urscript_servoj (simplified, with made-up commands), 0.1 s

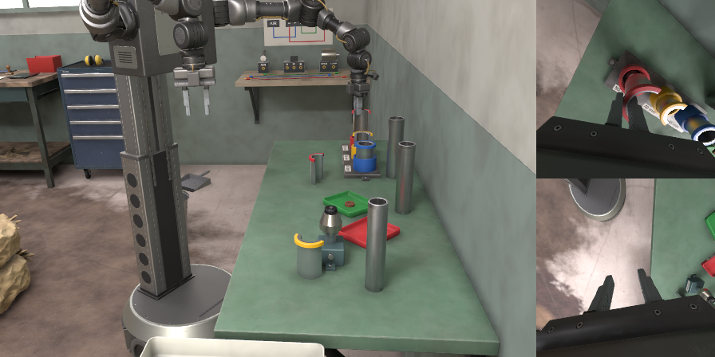R joints 118 36 -123 123 -65 11 -138, 451 -261 330, 0 0 -100, 76 65 0, 42. L joints 91 52 -124 66 -60 13 -19, 540 550 166, 0 0 -100, 80 -60 0, 11. Torso joints 934. Base. Camera 1444 -1229 646, -57 74 -36, 80 60 -4
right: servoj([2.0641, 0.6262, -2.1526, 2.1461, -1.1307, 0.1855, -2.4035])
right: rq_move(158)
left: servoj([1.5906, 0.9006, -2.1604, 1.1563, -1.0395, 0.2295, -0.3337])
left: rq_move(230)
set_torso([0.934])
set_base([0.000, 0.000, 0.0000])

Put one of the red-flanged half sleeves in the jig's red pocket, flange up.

right: servoj([2.0642, 0.6272, -2.1529, 2.1467, -1.1305, 0.1851, -2.4040])
left: servoj([1.5711, 0.9043, -2.1685, 1.1382, -1.0147, 0.2345, -0.3736])
left: rq_move(240)
set_base([0.000, 0.000, -0.0001])
